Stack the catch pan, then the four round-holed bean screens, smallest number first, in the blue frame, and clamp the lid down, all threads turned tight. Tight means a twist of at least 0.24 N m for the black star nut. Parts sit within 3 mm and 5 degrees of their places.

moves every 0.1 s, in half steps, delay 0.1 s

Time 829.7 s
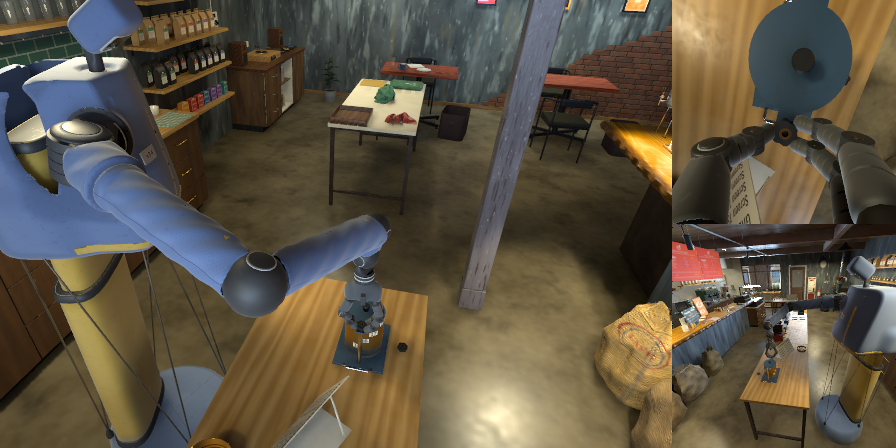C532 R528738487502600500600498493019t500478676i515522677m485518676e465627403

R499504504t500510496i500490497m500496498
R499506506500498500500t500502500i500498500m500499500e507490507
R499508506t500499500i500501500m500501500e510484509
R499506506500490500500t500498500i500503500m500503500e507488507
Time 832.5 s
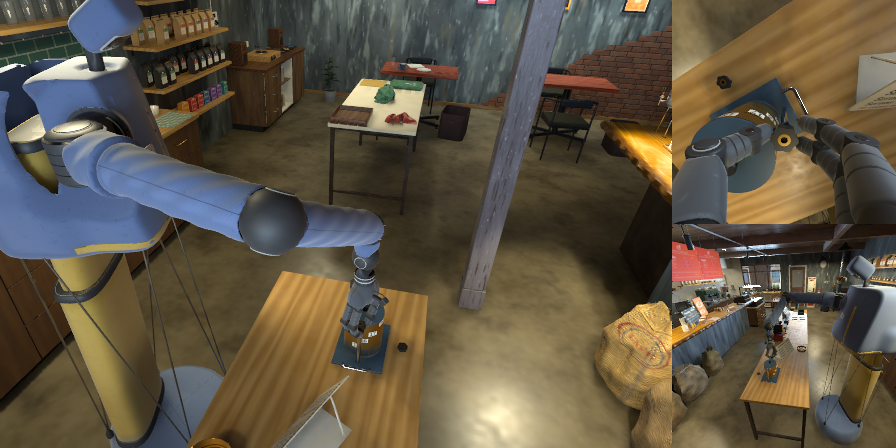C532 R529739486503600499435502424030t500474675i515527678m485527678e474597411

R488498512499398504500t500495502
R484500513498396502500e509476519
R482500511498396502500t500491503e510470523
R479502508499396504500t500489503e510474523
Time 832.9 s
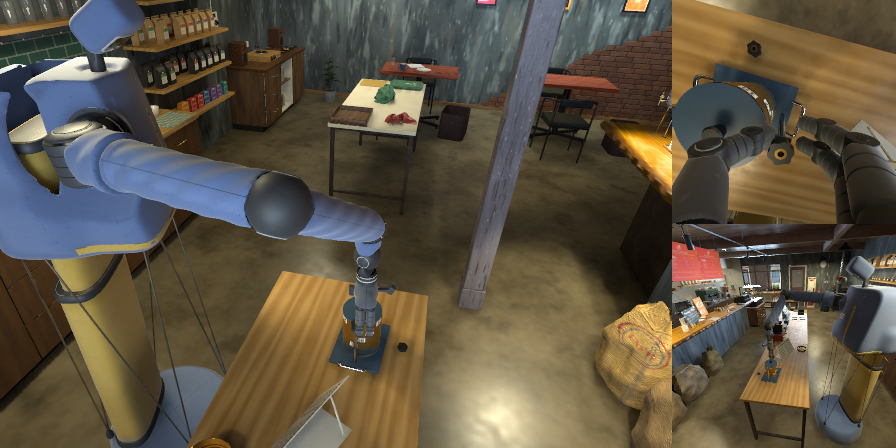C532 R531738487504600499502499400027t500477674i515527678m485527678e475591415

R482504503497410505500t500488504e510484521
R496502499498448500500t500495501e509494519
R500504498
R500504498500498500500
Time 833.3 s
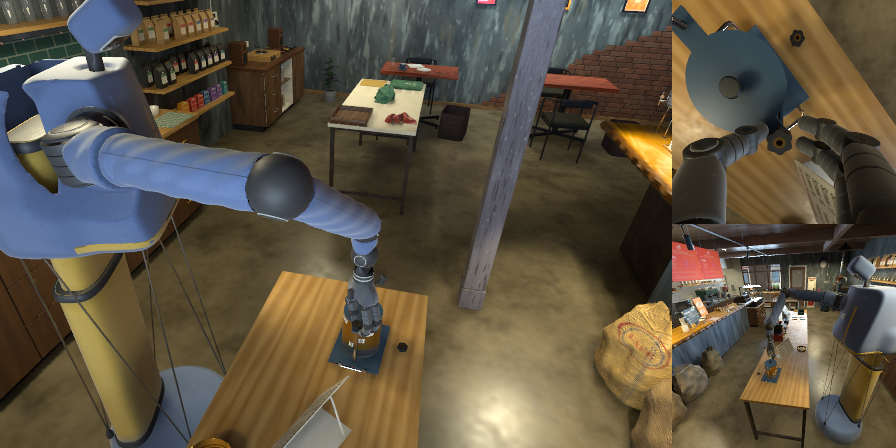C532 R528738488503600500552498414037t500468677i515527678m485527678e477585418

Rt500501500
R498504500498500500500
Rt500503500
hold
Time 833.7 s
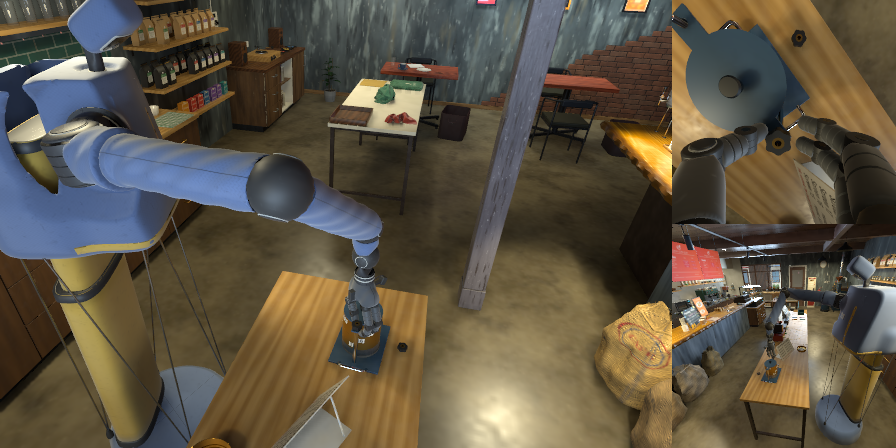C532 R528738488502600500553499415037t500467677i515527678m485527678e477585418

R498502498t500503500
R498496498t500504500e499512496
R496492499498498498500e496520488
R490494500498490498500t500504500e493520483
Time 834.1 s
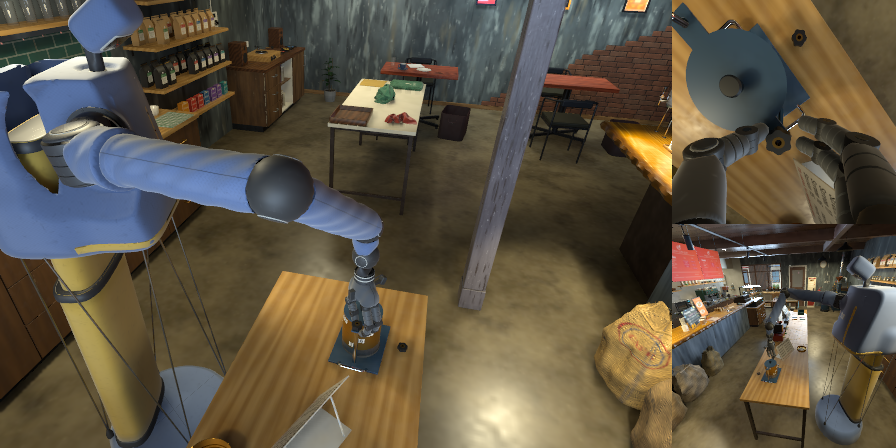C532 R528738488502600500553499415036t500468677i515527678m485527678e477585418

R484494501500484498500t500505499e494512487
R482494503500488500500t500505499e497506492
R486494502t500504499
hold
